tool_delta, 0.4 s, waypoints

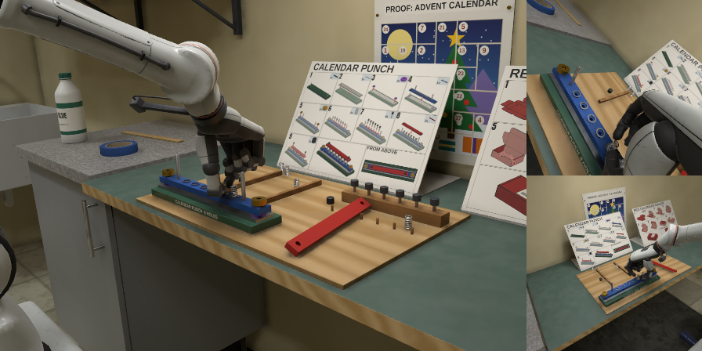R -89 314 979, 3 100 6, 33 -7 94, 9, tips 24 45 154, 25 89 157, 9 62 105, -14 57 91, -31 56 82. Base. Camera 1229, -1 28 96, 100 5 0

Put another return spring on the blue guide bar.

R500501494500500501502t500498501i500502500m500500501r500500502l501499502 B500500500
